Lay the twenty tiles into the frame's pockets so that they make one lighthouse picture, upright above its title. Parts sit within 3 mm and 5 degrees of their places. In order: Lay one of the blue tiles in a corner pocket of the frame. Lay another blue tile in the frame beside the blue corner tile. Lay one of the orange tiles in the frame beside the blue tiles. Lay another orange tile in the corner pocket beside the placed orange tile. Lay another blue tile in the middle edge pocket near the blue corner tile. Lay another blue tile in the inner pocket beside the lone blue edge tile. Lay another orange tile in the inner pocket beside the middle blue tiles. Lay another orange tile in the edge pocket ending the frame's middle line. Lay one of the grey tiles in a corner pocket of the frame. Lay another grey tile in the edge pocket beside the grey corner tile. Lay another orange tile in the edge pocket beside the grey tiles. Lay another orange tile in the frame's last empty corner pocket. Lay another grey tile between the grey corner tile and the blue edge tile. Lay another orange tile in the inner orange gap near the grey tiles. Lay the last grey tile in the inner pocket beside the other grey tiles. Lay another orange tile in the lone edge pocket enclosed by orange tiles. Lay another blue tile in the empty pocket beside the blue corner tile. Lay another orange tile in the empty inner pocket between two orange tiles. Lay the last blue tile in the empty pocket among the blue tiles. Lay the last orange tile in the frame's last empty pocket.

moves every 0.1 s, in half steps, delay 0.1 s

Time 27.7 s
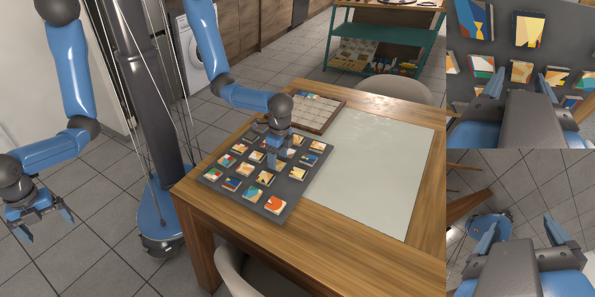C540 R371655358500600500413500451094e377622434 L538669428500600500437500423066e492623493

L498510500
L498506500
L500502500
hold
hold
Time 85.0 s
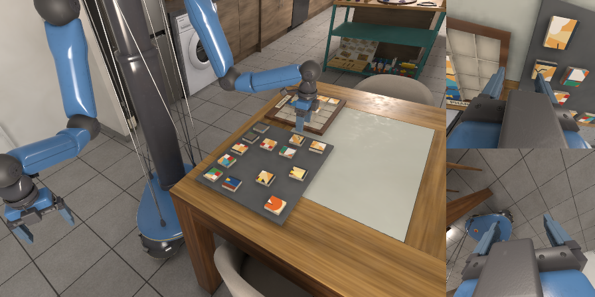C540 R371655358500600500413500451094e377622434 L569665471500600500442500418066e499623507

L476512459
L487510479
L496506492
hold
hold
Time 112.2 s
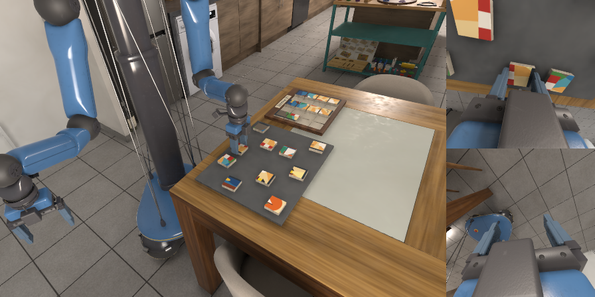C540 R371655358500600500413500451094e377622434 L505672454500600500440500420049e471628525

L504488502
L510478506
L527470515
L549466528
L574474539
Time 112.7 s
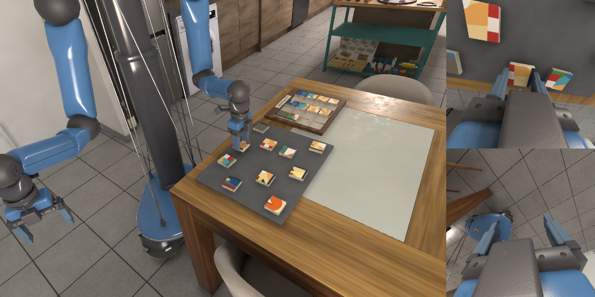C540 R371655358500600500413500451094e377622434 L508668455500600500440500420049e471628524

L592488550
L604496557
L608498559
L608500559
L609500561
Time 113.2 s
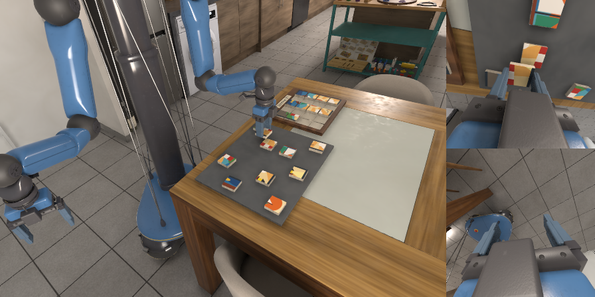C540 R371655358500600500413500451094e377622434 L533664469499600499440499420049e475628519

L609500561
L610500559
L606502557
L598506554
L580510546
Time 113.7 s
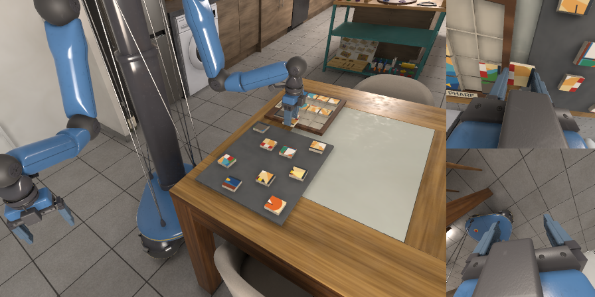C540 R371655358500600500413500451094e377622434 L563665485499600499440499420049e491626513

L561510533
L537510518
L516508509
hold
L502500500
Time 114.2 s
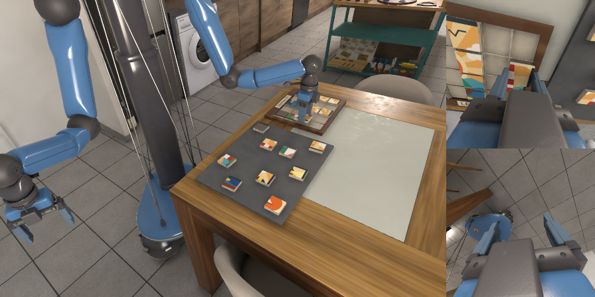C540 R371655358500600500413500451094e377622434 L577668493500600500440500420049e501624513

hold
hold
hold
L498506502
L498514502
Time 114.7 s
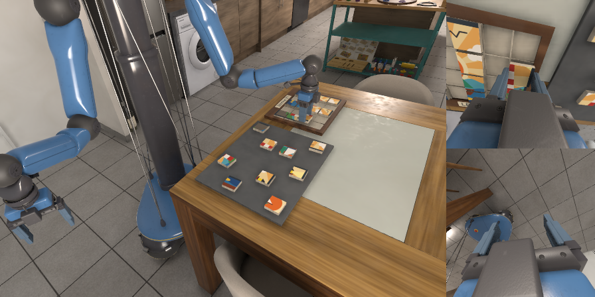C540 R371655358500600500413500451094e377622434 L577668493500600500440500420049e501623513

L500516500
L500514500
L500510500
L500506500
L500502500
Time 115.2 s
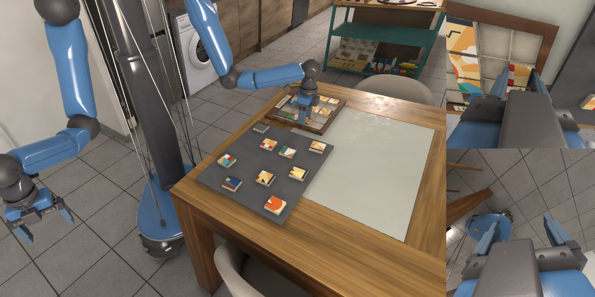C540 R371655358500600500413500451094e377622434 L577672493500600500440500420049e500624513

hold
hold
L500500500500500500517
hold
hold
hold
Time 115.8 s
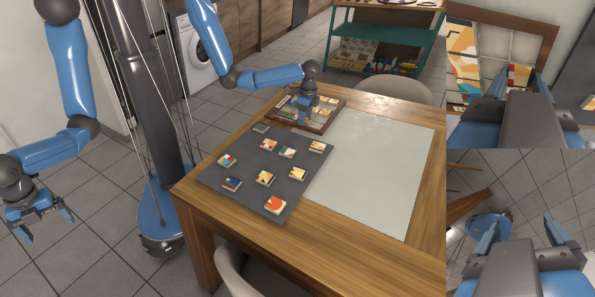C540 R371655358500600500413500451094e377622434 L577672493500600500440500420063e500624513

L500498500
L498488496500498500500
L497478488500492500500
L491470470500480500500
L484466447500468500500
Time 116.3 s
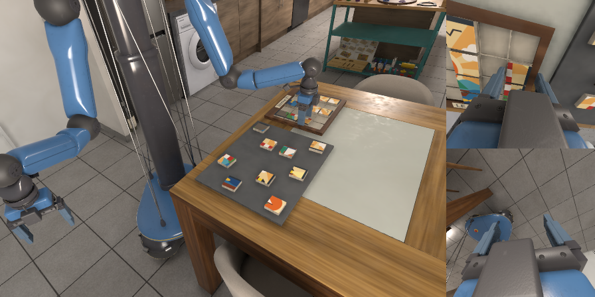C540 R371655358500600500413500451094e377622434 L576669491500600500444500417066e500624513

L477474423500454500500
L470488403500442500500
L467496390500434502500
L465498386500430502500
L467500384498430500500
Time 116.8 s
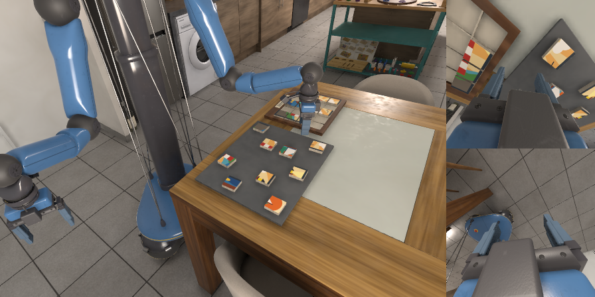C540 R371655358500600500413500451094e377622434 L569664466500600501492501400066e501623505

L467500384498430500500
L465500384498430500500
L465500384498432500500
L467502388498432500500
L471506395498436500500
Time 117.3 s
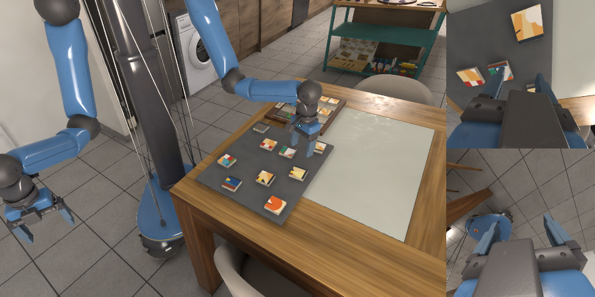C540 R371655358500600500413500451094e377622434 L560664434500600500556500417066e503618491

L476510415498448500500
L481512437498462500500
L490510462498476500500
L497508484500490500500
L498504496
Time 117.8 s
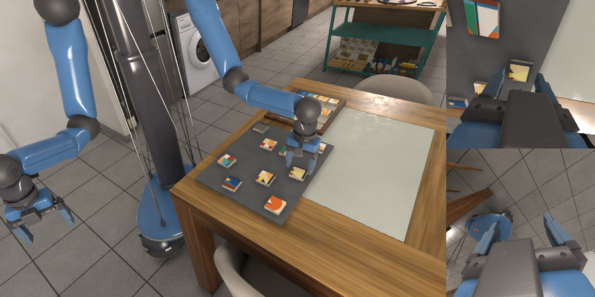C540 R371655358500600500413500451094e377622434 L554667416500600500583500444066e505612479

L500500498498500500500
hold
hold
L500500502
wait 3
L500508502
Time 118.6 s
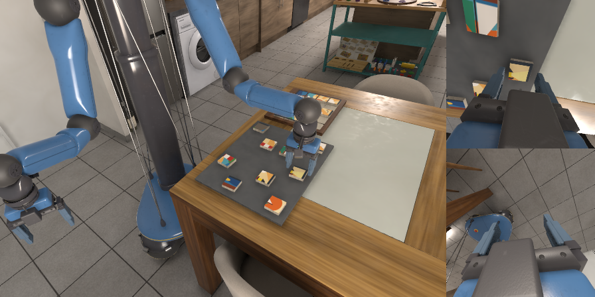C540 R371655358500600500413500451094e377622434 L554668416500600500583500444066e505612479

L498516504
L498518502
L500514500
L502508500
L500504500
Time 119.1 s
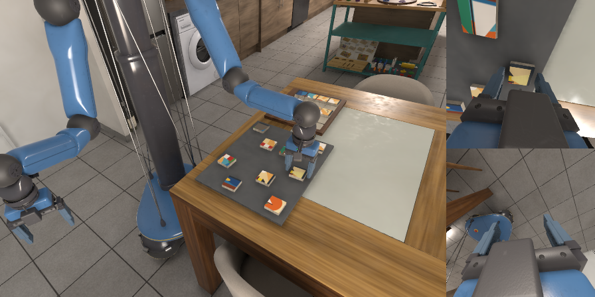C540 R371655358500600500413500451094e377622434 L554671416500600500583500444066e505612479

L500502500
hold
hold
L500500500500498500470
hold
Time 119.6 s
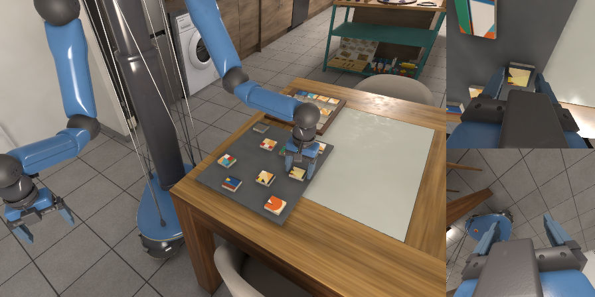C540 R371655358500600500413500451094e377622434 L554672416500600500583500444066e505612479

hold
hold
hold
hold
L500496502
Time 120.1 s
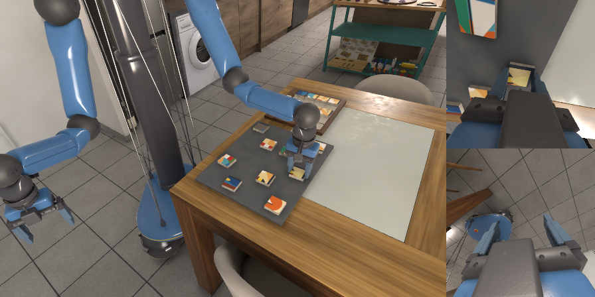C540 R371655358500600500413500451094e377622434 L554672416500600500583500445049e505612479

L502488506500504500500
L503478512500508500500
L513470527500518500500
L522466545500532500500
L535476570500546500500
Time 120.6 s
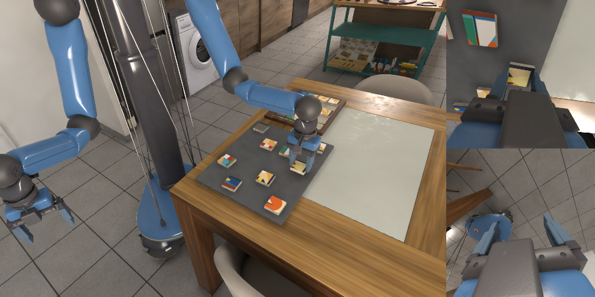C540 R371655358500600500413500451094e377622434 L556667421500600499577499436049e505613481

L544488588502558500500
L548496598502566500500
L550498600502568500500
L550500602502570500500
L550500602500570500500
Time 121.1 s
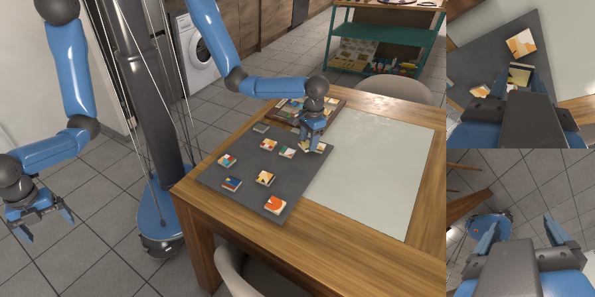C540 R371655358500600500413500451094e377622434 L569664446500600500528500404049e506618493

L552500602500570500500
L552500602502570498500
L550502598502568498500
L546506592502564500500
L537510576502552500500
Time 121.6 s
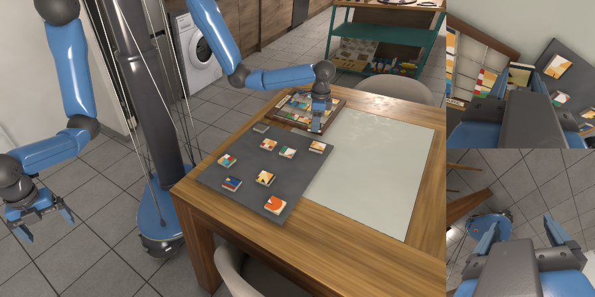C540 R371655358500600500413500451094e377622434 L583665474500600500463500407049e510619504

L526512555500538500500
L517510533500524498500
L507506514500512498500
L502502504
hold
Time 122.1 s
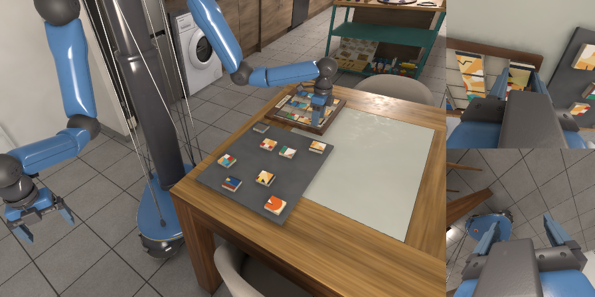C540 R371655358500600500413500451094e377622434 L588667485500600500440500420049e512619508

L500500500
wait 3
L498506502
L498514502
L498516502
L500514502
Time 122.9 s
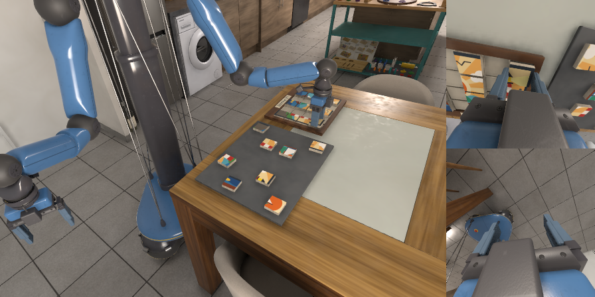C540 R371655358500600500413500451094e377622434 L588669485500600500440500420049e512619508

L500512500
L500508500
hold
hold
L500500500500500500517
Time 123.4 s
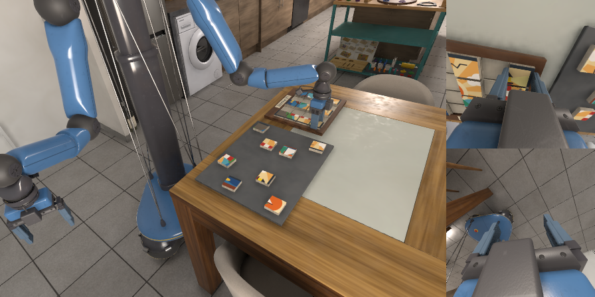C540 R371655358500600500413500451094e377622434 L588672485500600500440500420049e512619508

hold
hold
hold
hold
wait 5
L496494500
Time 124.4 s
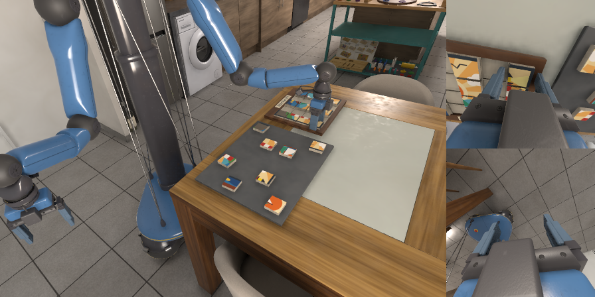C540 R371655358500600500413500451094e377622434 L588672485500600500440500420066e512619508

L492484502
L476474501
L454466502
L428470501500502500500
L400482502
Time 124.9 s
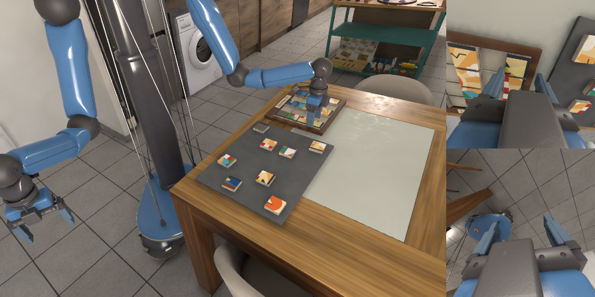C540 R371655358500600500413500451094e377622434 L582667485500600500440500420066e507621509

L382492503502504502500
L374498504
L372502504500504502500
L376506503
L392510503500502500500
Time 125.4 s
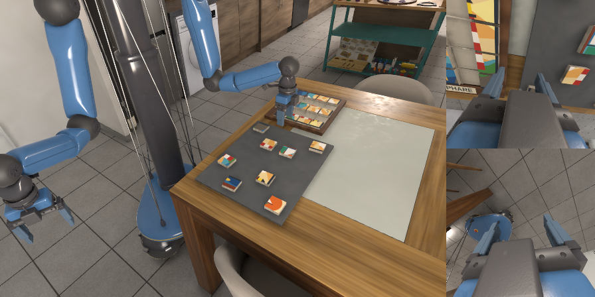C540 R371655358500600500413500451094e377622434 L551664486500600500437500422066e480628517

L414514504500502500500
L442514501500502502500
L470510501
L488506499
hold
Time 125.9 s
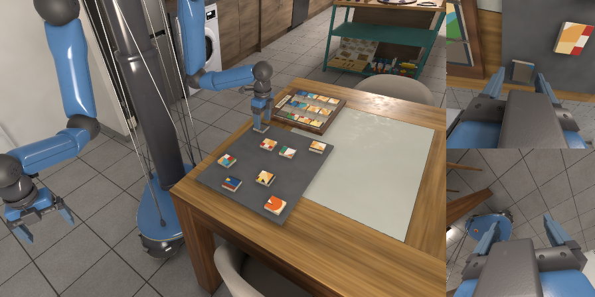C540 R371655358500600500413500451094e377622434 L530667487500600500436500423066e463627526

hold
hold
hold
hold
L500508502500502500500
L500516502
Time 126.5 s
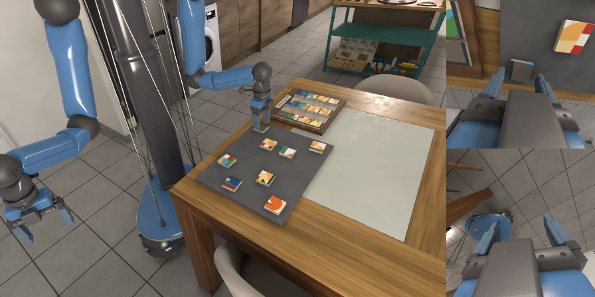C540 R371655358500600500413500451094e377622434 L530668487500600500436500423066e463627526

L500518500
L500516500
L498512500
L498506500
L500502500
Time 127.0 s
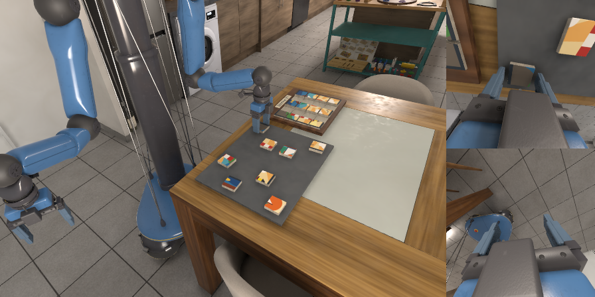C540 R371655358500600500413500451094e377622434 L530672487500600500436500424066e462627526

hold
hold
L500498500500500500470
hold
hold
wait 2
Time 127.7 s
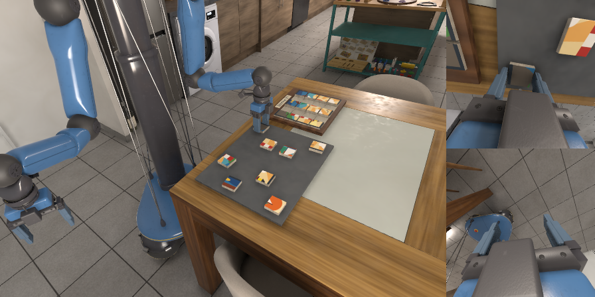C540 R371655358500600500413500451094e377622434 L530672487500600500436500424050e462627526

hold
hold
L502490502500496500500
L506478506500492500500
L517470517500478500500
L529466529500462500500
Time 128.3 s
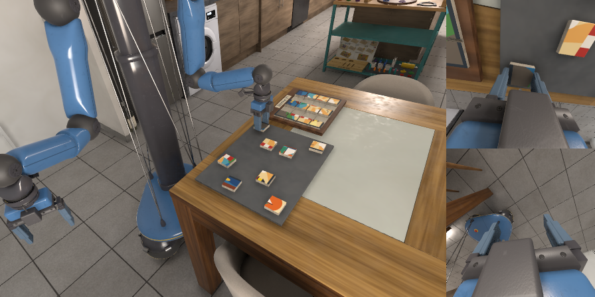C540 R371655358500600500413500451094e377622434 L531670487500600500438500422049e463627526

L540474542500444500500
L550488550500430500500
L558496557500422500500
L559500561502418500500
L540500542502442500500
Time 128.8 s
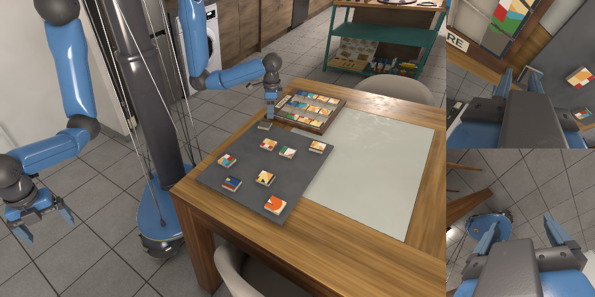C540 R371655358500600500413500451094e377622434 L542664499500600499490499400036e469628521

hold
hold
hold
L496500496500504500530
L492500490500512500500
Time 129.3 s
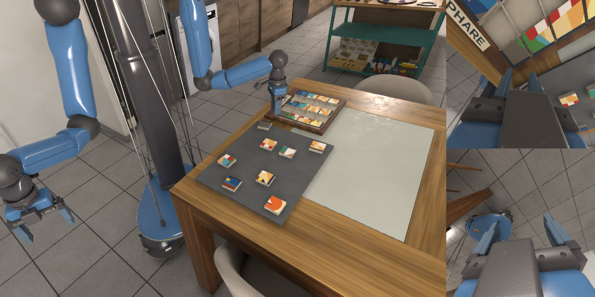C540 R371655358500600500413500451094e377622434 L547664504500600500516500401036e473628520

L481500475500530498500
L468500461500546500500
L462506454500552500500
L466510456500550500500
L475514469500536500500
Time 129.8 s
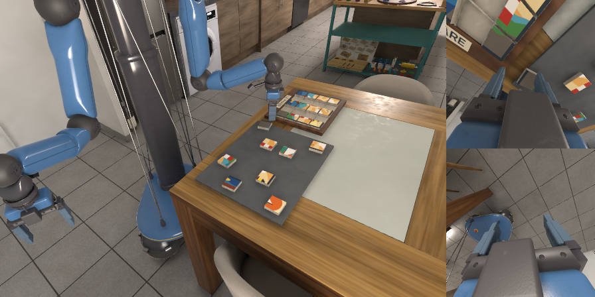C540 R371655358500600500413500451094e377622434 L541665496500600500484500401066e468628522

L489514483500518500500
L494508496
L498502500498502500500
hold
hold
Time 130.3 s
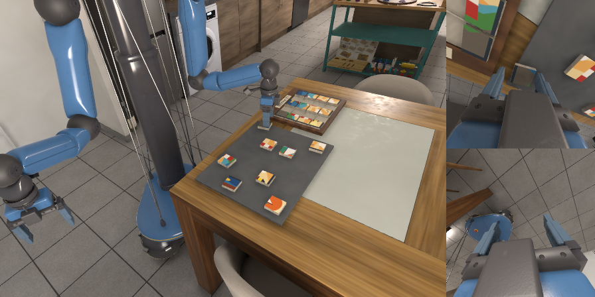C540 R371655358500600500413500451094e377622434 L538668492500600500466500406066e466628523

hold
hold
hold
L494500498500506502500
L488500497500512502500
L486498497500512500500
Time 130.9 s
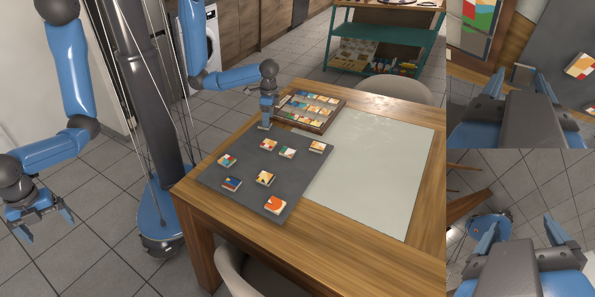C540 R371655358500600500413500451094e377622434 L537668492500600500463500407066e466628523

L486498495500512500500
hold
L498500500500502500500
hold
L500500500
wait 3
L500508502
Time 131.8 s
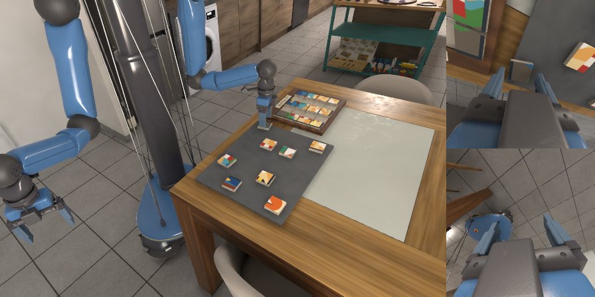C540 R371655358500600500413500451094e377622434 L535667491500600500457500410066e464627524

L498516502
L498518502
L500516500
L502510500
L500506500
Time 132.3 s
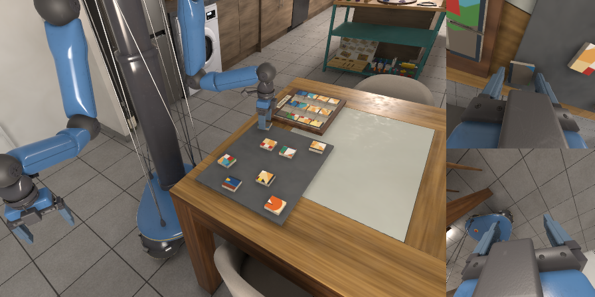C540 R371655358500600500413500451094e377622434 L534671491500600500457500410066e463627524

hold
hold
hold
L500500500500500500470
hold
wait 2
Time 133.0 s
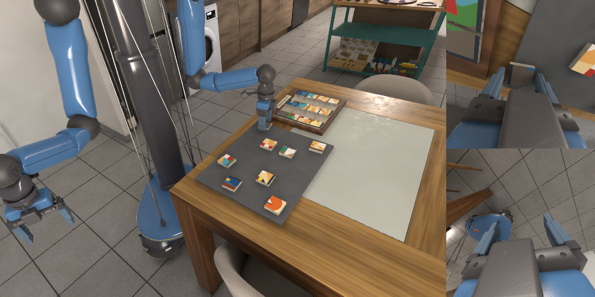C540 R371655358500600500413500451094e377622434 L534672491500600500457500410062e463627525

hold
hold
L500494500
L500486500
L502480502
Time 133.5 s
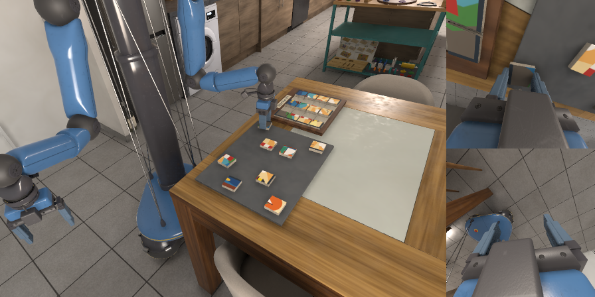C540 R371655358500600500413500451094e377622434 L534671491500600500457500410049e463627525

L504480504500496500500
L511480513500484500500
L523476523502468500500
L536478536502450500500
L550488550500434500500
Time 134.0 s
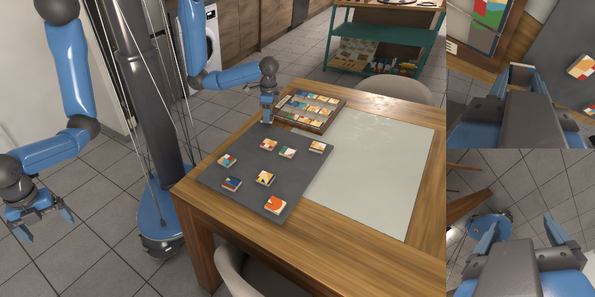C540 R371655358500600500413500451094e377622434 L538665495500600500474500403049e466628523

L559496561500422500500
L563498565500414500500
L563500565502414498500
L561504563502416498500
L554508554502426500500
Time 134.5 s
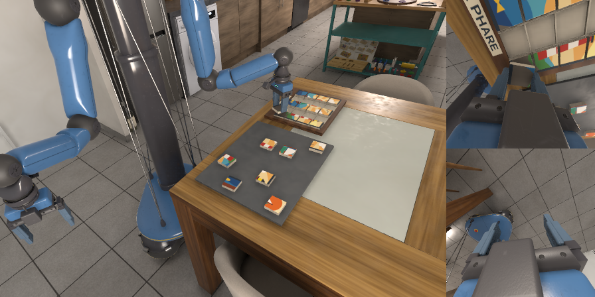C540 R371655358500600500413500451094e377622434 L555665512500600500550500413049e477628519

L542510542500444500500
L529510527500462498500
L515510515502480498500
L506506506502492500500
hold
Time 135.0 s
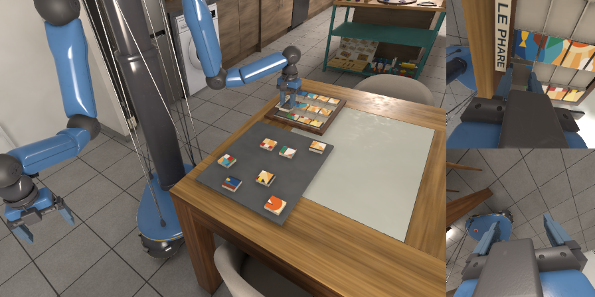C540 R371655358500600500413500451094e377622434 L563668520500600500580501440036e486627520

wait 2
L500500500500500500540
L500500500500500500540
L500500500500500500540
L500498500500500500540
L500498500500500500528
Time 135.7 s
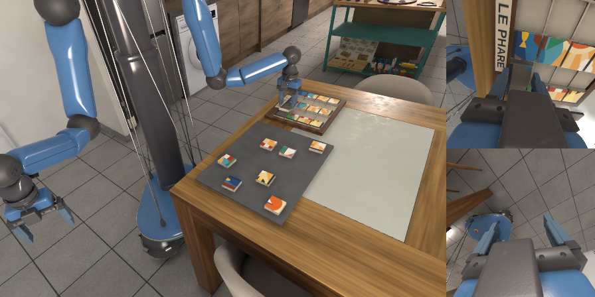C540 R371655358500600500413500451094e377622434 L564668521500600501580501440057e486627520

hold
hold
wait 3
L500496500500500500492
L500490500
L500492500498502500500
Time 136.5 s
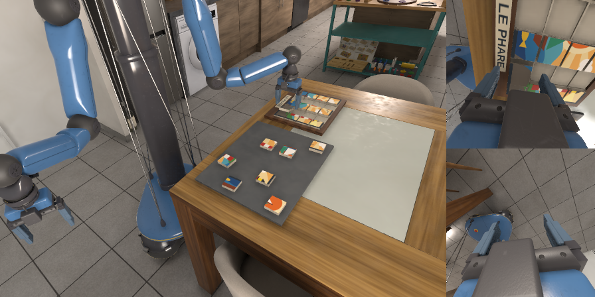C540 R371655358500600500413500451094e377622434 L564667520500600501580501440085e486627520

L500498500498508500500
L500500500500522500500
L500500500500538500500
L500498500500554500500
L500498500500568500500
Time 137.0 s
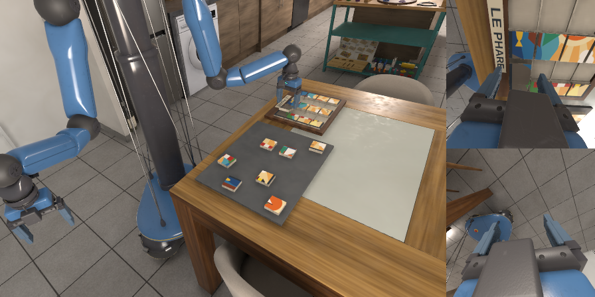C540 R371655358500600500413500451094e377622434 L564666520500600500569500427077e486627520

L500500500500576498500
L500500502500578500500
L498500502500580500500
L500500500500580500500
L500500500500578500500
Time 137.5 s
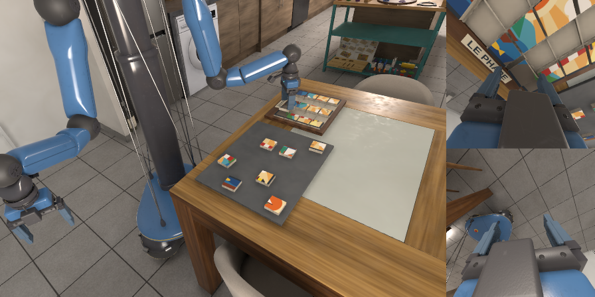C540 R371655358500600500413500451094e377622434 L564666521500600500503500400077e486627520

L500500500500574500500
L498500500500560500500
L498498500500544500500
L500498500500526500500
L500502500500512500500
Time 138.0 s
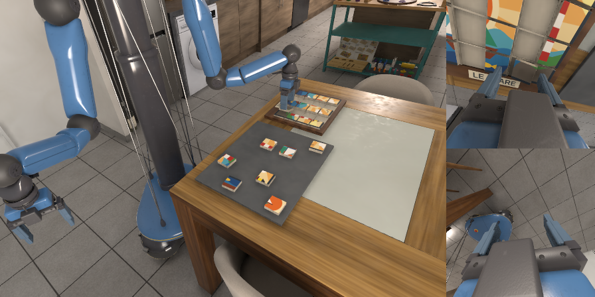C540 R371655358500600500413500451094e377622434 L563666521500600500445500417077e486627520

L500510500
L500516500
L500516500
L500516500
L500512500
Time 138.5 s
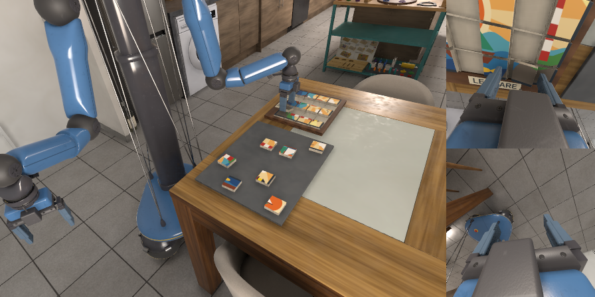C540 R371655358500600500413500451094e377622434 L563669521500600500440500420077e485627520

hold
hold
hold
L500500500500500500471
hold
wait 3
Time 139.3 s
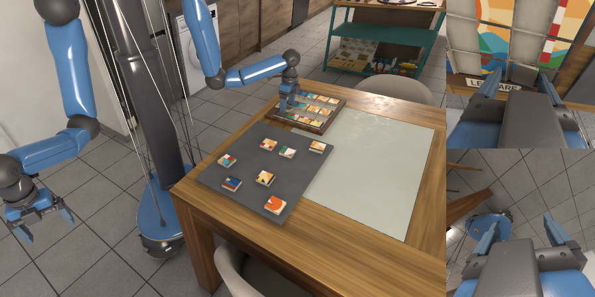C540 R371655358500600500413500451094e377622434 L563671520500600500440500420075e485627520

hold
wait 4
L500498500500500500512
hold
hold
hold
